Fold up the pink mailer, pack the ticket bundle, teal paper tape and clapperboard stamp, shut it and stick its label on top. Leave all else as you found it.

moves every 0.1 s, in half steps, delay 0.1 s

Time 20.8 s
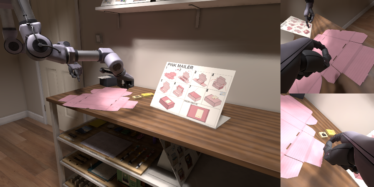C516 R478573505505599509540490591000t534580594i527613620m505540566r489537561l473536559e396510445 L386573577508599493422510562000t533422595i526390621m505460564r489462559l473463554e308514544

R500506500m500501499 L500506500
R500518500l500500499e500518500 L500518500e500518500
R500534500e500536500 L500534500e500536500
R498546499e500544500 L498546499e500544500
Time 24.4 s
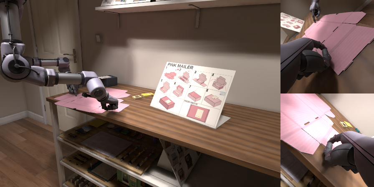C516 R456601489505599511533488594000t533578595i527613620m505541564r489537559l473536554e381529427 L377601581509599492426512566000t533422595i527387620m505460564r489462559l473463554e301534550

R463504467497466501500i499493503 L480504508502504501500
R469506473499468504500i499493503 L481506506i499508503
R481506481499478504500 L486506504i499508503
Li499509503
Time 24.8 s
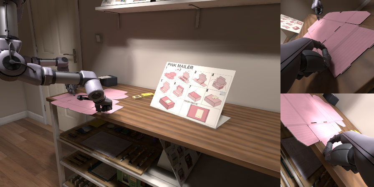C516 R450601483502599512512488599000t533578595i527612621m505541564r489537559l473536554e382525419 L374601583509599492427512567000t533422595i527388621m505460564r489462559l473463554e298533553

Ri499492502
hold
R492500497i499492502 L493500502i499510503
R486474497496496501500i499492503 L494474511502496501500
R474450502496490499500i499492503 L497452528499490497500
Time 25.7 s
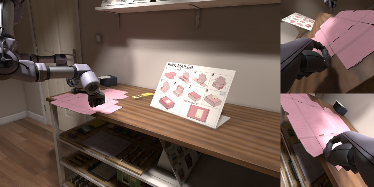C516 R438592485501599510495490599000t533578595i526606623m505541564r489537559l473536554e377523414 L375594595518598490419521554000t533422595i526395623m505460564r489462559l473463554e291531563

R398498521497458501500 L512512611487458475500
R403500520497460501500i500501500 L508512604489460477500
R436500515499474502500 L505508569492474485500
R477500505 L501502523498490493500
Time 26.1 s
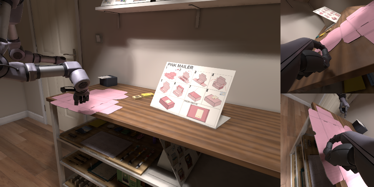C516 R414592490497600508463491592000t533578595i526610621m505541564r489537559l473536554e362526422 L378596620539591489412541524000t533422595i526390622m505460564r489462559l473463554e292525580

L503502499
hold
hold
hold
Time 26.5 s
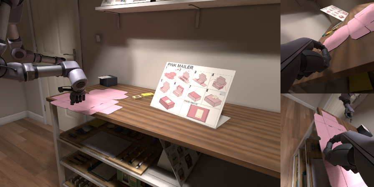C516 R413592490497600508462491592000t533578595i526610621m505541564r489537559l473536554e362527422 L378596621541591489412542522000t533422595i526390622m505460564r489462559l473463554e291525580

Lt501500500i500498499m500500501
Lt510496499i501489494m500503515r500502507l500501501
Lt518488494i502482489m500480551r500496537l501502514
Lt520481487i503474481m500424557r497453561l497481544
Lt513479481m500389522r492404539l487434543
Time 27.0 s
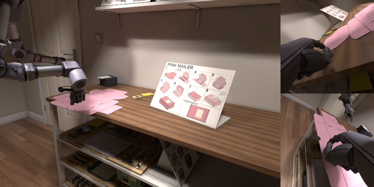C516 R413592490497600508462491592000t533578595i526610621m505541564r489537559l473536554e362527422 L378596621541591489412542522000t543418594i528380616m505462585r489465571l474465558e291525580

Lt502485485m500412491r491404505l483418517
Lt498493493i501493493
Lt498497498m500490491l495476486
Lt500499499m500493493r499491491l498492493
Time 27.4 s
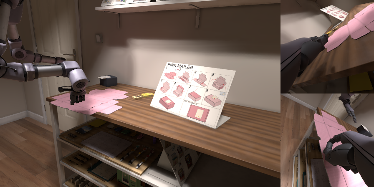C516 R413592490497600508462491592000t533578595i526610621m505541564r489537559l473536554e362527422 L378596621541591489412542522025t555397576i530360600m505354609r481365607l458389595e291525580

R500514500 L506516500r499493493l499494495
R497538501 L520546498m500497496l499496496
R497548501 L536566493502500501500l499498497
R500538500 L545566485
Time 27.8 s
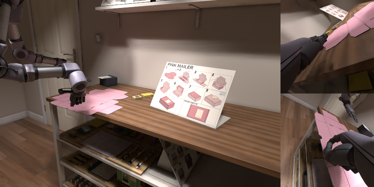C516 R413596490496600508462491592000t533578595i526610621m505541564r489537559l473536554e362527424 L380601620541591489412543522029t555396575i530357597m505347603r480355598l456379587e296526581

R501528498 L537548485
R500524500 L516520490
R497520501498500499500 L500506500
R497512501
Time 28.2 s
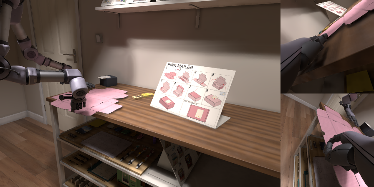C516 R413602490496600509462491592000t533578595i527612621m505541564r489537559l473536554e362528426 L387611618541591490412542523029t555396575i530357597m505347602r480355597l456378585e310526582

Ri500498501
Ri500498501
hold
Ri500498500
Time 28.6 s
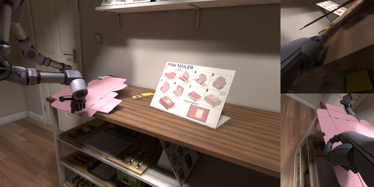C516 R413604490496600508462491592000t533578595i527612621m505541564r489537559l473536554e362529427 L387611618541591490412542523029t555396575i530357597m505347602r480355597l456378585e310526582

L514500490
Ri500497500 L540500475
Ri500497501 L561498463
R501502498 L565498463
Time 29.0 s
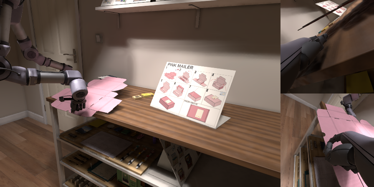C516 R413604490496600508462491592000t533578595i527611620m505541564r489537559l473536554e362529427 L390611615541591490412542523029t555396575i530357597m505347602r480355597l456378585e312527580

L566500461
Ri500496502 L564500460
L564498460
Ri500495502 L563500462
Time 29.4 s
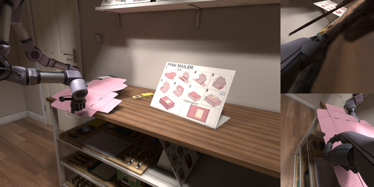C516 R413604490496600508461491592000t533578595i527611621m505541564r489537559l473536554e362529427 L406611606541591490412542523029t555396575i530357597m505347602r480355597l456378585e323528573

R501496498 L547500471
R501484498 L523498487
R500470500 L506500496498500499500
R501460503
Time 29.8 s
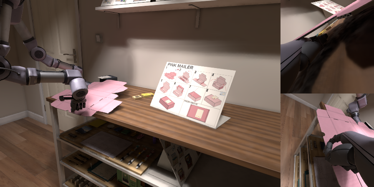C516 R413602490496600508461491592000t533578595i526609622m505541564r489537559l473536554e362528427 L415611601541591490412542523029t555396575i530357597m505347602r480355597l456378585e328527571

R516460516502512501500i500502499 L499498502
R534476537504528501500i500503499
R549492554506540502500
R553504562508544501500
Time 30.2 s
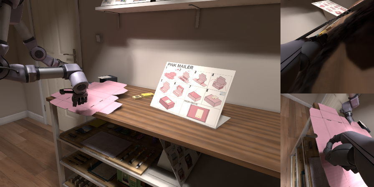C516 R416595493497600509471490595000t533578595i526609622m505541564r489537559l473536554e362528426 L414611601541591489412542522029t555396575i530357597m505347602r480355597l456378585e328527572

R541518547506534500500
R520528523503518499500
R506534506
R502534501500502500500
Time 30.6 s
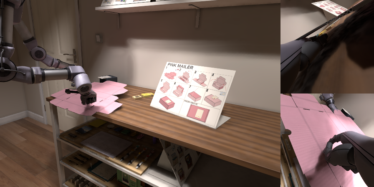C516 R425598504499599514494486599000t533578595i526610621m505541564r489537559l473536554e363531435 L414611601541591489412542522029t555396575i530357597m505347602r480355597l456378585e328527572

R500528500
R498520499
hold
hold
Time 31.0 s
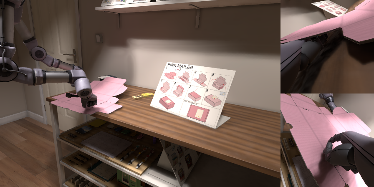C516 R425602504499599516495484599000t533578595i527614619m505541564r489537559l473536554e364531435 L415611601541590489412543522029t555396575i530357597m505347602r480355597l456378585e329527572

L497482484499500496500
Ri499494503 L494466466497502489500
L492460460496504480500
Ri499493503 L497458465494506475500
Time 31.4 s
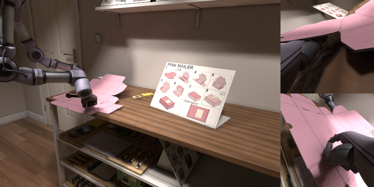C516 R425602504498599517495483598000t533578595i527614619m505541564r489537559l473536554e364531434 L414608597544589488414546522029t555396575i530357597m505347602r480355597l456378585e324529568

Ri499491504 L492460468496512482500
Ri499491504 L485464461498520493500t501500500
R498514499i499490504 L478476457500522500500
Ri499491503 L479488455500524500500t505501499
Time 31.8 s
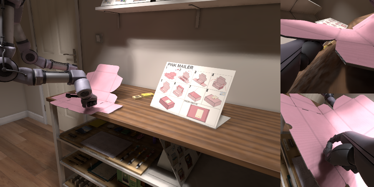C516 R425602504498598517495483598000t533578595i527613620m505541564r489537559l473536554e364531434 L413599589553583481422556528028t552395575i530357597m505347602r480355597l456378585e317531564

L479498455499526502500t504501499
Ri499491503 L481504456501526503500
Ri499490503 L480510460501516503500
Ri499489504 L477514463502508501500t508503500
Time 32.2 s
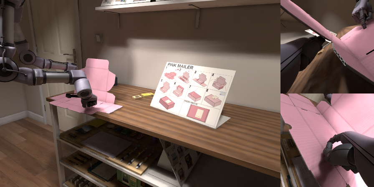C516 R425602504498598517495483598000t533578595i527612620m505541564r489537559l473536554e364531435 L409598580548583472428555542027t550394574i530357597m505347602r480355597l456378585e316532561

L473520466503504503500t509503500
Ri499489504 L476522471506502506500t510504500
Ri499488504 L477522473507500511500t509504500
L476520477509500511500
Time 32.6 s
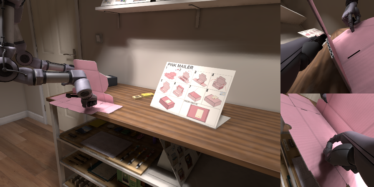C516 R425602504498598517495482598000t533578595i527612621m505541564r489537559l473536554e364531435 L404601572544585471428553545028t554395574i530357597m505347602r480355597l456378585e313533556

L475522479511500512500t507503500
Ri499488504 L477520482511500512500
L485512489
Ri499487504 L494506494503500503500
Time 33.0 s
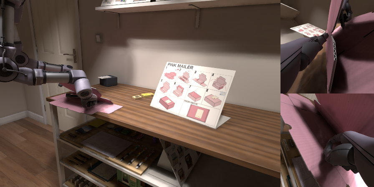C516 R425602504498598517495482598000t533578595i527612621m505541564r489537559l473536554e364531435 L399605568537590477423543548029t557396574i530357597m505347602r480355597l456378585e310534549

L497506497
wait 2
Ri499487504
hold
L500504500503502499500
L515492513499502491500
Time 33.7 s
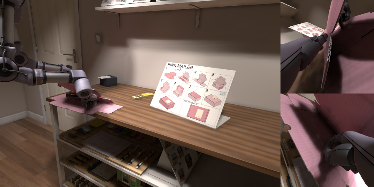C516 R425602504498598518495482598000t533578595i527611621m505541564r489537559l473536554e364531435 L398605568535590476423543547029t555396574i530357597m505347602r480355597l456378585e310534549

L529480528493500483500
L537468542491500482500
R499512496 L538466551492498485500t502501500
R499496497i499486504 L537474559497484491500
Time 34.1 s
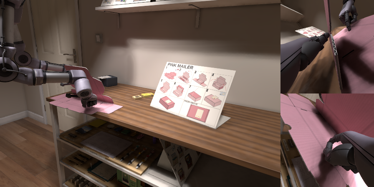C516 R425602504498598518495482598000t533578595i527611621m505541564r489537559l473536554e364531435 L404601573543586472427552545031t560398574i530357597m505347602r480355597l456378585e313533556

R500476506491498497500 L529484571499472496500t499500500
R496458539491488497500 L502492570500474500500t496498500
R489448577490478499500i500502500 L468496572503482503500t495498500
R486446601492472499500i501509498 L434492573504494506500
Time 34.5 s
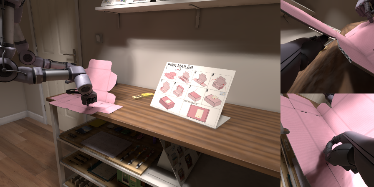C516 R425597507499599514491486599000t533578595i525598625m505541564r489537559l473536554e363532439 L409597586550583477424555533031t560398574i530357597m505347602r480355597l456378585e314532563

R486450599492472499500i501510497 L408488567505502510500
R491470558494482500500i501508497 L402486560505506510500
R497488522 L397486556504508512500
L396484539506510513500
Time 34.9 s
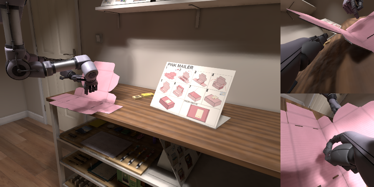C516 R422587525498600509474491596000t533578594i526608622m505541564r489537559l473536554e362533462 L391595602545587481420549535029t556396574i530357597m505347602r480355597l456378585e300530571

L396482516506512515500
R500500500 L408482472508512515500
L425482429510514516500
L433484402510514516500
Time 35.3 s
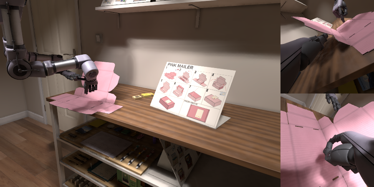C516 R422587526497600508473491596000t533578594i526610621m505541564r489537559l473536554e363533462 L367591602533593483419537545029t556396574i530357597m505347602r480355597l456378585e276524572

L441484398508514515500
L444482395508514515500
L449484401508514515500
L468490439505508510500
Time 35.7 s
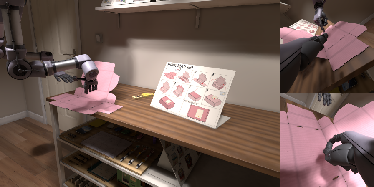C516 R422587525497600508473491596000t533578594i526610621m505541564r489537559l473536554e363533462 L355587583522597486420526554029t556396574i530357597m505347602r480355597l456378585e265522561

hold
L499500502
hold
hold
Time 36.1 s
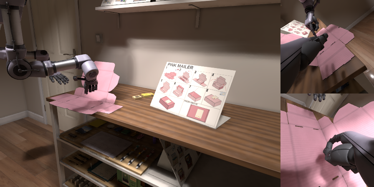C516 R422587525498600508473491596000t533578594i526610621m505541564r489537559l473536554e363533462 L351586576517598488421521558029t556396574i530357597m505347602r480355597l456378585e262521554

B497494507
B493483519
B487470532
B483459543
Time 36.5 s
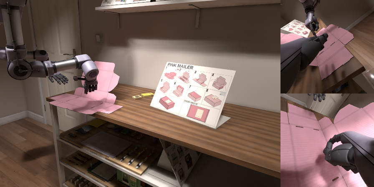C516 R422587524497600508470492595000t533578594i526610621m505541564r489537559l473536554e366533457 L349586572517598488419521555029t556396574i530357597m505347602r480355597l456378585e260521543

B480450552
B478444560
B476441563
B476441563
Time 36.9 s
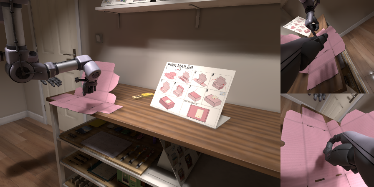C516 R423587517496600507457492590000t533578594i526610621m505541564r489537559l473536554e375533444 L344586554519598491412521543029t556396574i530357597m505347602r480355597l456378585e260521518

B478445559
B481452553
B484460544
B488470533
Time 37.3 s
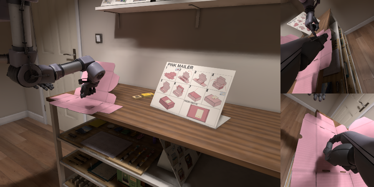C516 R425587507495600507442492581000t533578594i526610621m505541564r489537559l473536554e390533428 L340586530520598494406521527029t556396574i530357597m505347602r480355597l456378585e264521479

B492481520
hold
hold
hold
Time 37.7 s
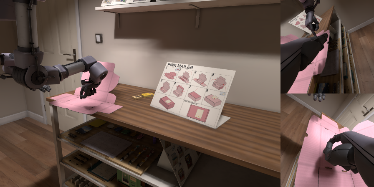C516 R426587504495600506436492577000t533578594i526610621m505541564r489537559l473536554e397533422 L340586521520598496404521520029t556396574i530357597m505347602r480355597l456378585e268521465

hold
hold
hold
hold
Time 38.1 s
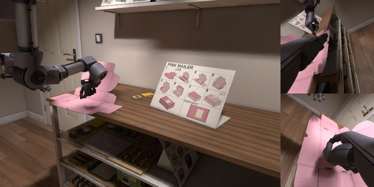C516 R426587505494600506437491577000t533578594i526610621m505541564r489537559l473536554e397533423 L340586522520598496404521520029t556396574i530357597m505347602r480355597l456378585e267521466

Lt500501501i500502502m500502503
Lt499505507i499508508m500527520r501513511l501502503
Lt496513514i498520518m500584518r506561524l506527518
Lt487518517i497526519m500607477r509600495l515570510
Lt481519513m500578445r507588452l516581473
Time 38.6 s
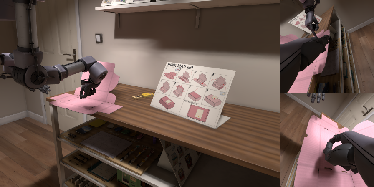C516 R426587505494600506437492577000t533578594i526610621m505541564r489537559l473536554e397533423 L340586521520598496404521520001t553404584i529370610m505407626r484395620l459395598e268521465

Lt483515510i499511506m500529446r503545440l510553454
Lt490506501i499507504l502515462
Lt497504501m500500491l500500485
Lt498501500r500499496l500500494
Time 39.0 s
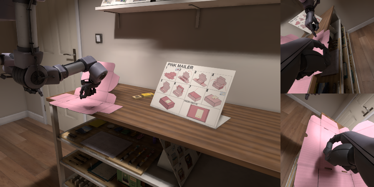C516 R426587505494600506437491577000t533578594i526610621m505541564r489537559l473536554e397533423 L340586521520598496404521520000t535421595i527386620m505460567r489463562l473464560e268521465

R506508527500494500500 L519516487513494498500t499501500i500501500
R517522569500486500500 L547538467532486498500
R529530592500480500500 L566552459541484497500
R530534601500478500500 L568556466543484497500
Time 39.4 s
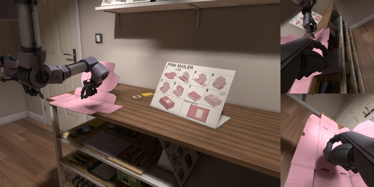C516 R427589511494600506433491574000t533578594i526610621m505541564r489537559l473536554e401533430 L344590519521597507404520518000t533422594i526390621m505460564r489462558l473464554e275523456

R520536578501482498500 L556556483537488497500
R509538543 L545554498526492498500
R500542513502498501500 L538552506518496497500
R499540502 L537552510515498499500
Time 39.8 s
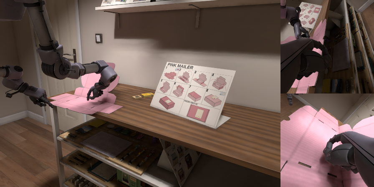C516 R432597527494600505424492565000t533578594i526610621m505541564r489537559l473536554e412529449 L357602516521592534403518514000t533422594i526390621m505460564r489462558l473464554e295524440

R502528501 L532536517511498499500
R499520497499500497500 L523512525
Ri499494503 L511484525498500499500
Ri499493503 L503462516489500501500
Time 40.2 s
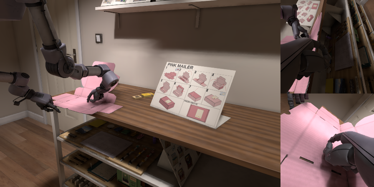C516 R432601528491599507424489564000t533578594i527616619m505541564r489537559l473536554e414528450 L364609520522589541403517514000t533422594i526390621m505460564r489462558l473464554e303527443

Ri499492504 L503452511481500500500
Ri499491504 L506448513472500501500
Ri499489505 L512448521466502499500
Ri499491504 L521452526465502499500
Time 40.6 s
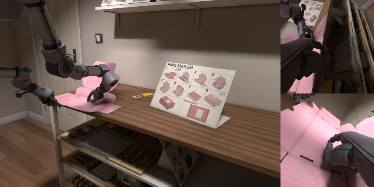C516 R432601529491599508425488565000t533578594i527617618m505541564r489537559l473536554e414528450 L365600522521594526402518512000t533422594i526394623m505460564r489462558l473464554e303529448

Ri499490504 L530456531464502501500i501495498
Ri499489505 L535462535466502501500i501494498
Ri499488505 L536472537475500500500i501493497
Ri499487505 L535482535485498499500i501492497
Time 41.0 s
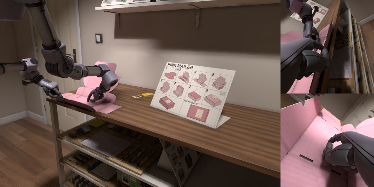C516 R432601529491599508425488565000t533578594i527616619m505541564r489537559l473536554e414528450 L370592527521598504403520511000t533422594i526394623m505460564r489462558l473464554e306532458

Ri499487505 L533492534494498500500i501492497
Ri499486505 L529500535
Ri498485505 L524508535
Ri498484505 L522516535i501494498
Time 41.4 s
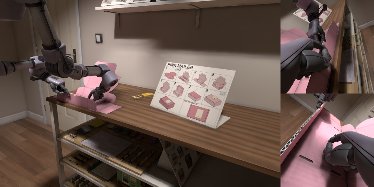C516 R431601529491599508425488565000t533578594i527615620m505541564r489537559l473536554e414528450 L377590535521598498403521510000t533422594i526390621m505460564r489462558l473464554e313534470

Ri498483505 L521524532
Ri498482505 L520530528
Ri498481505 L513524519i500499499
L506514508
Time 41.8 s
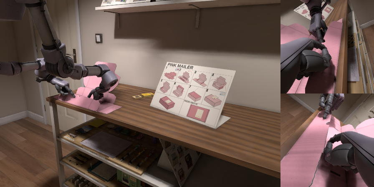C516 R431601530491599508425488565000t533578594i527613620m505541564r489537559l473536554e414528450 L380595541521598498403521510000t533422594i527385620m505460564r489462558l473464554e316534476

Ri498482505 Li500503501
Ri498482505 Li500502501
Li499505502
Ri498481505 Li500504501
L496492488i500504502
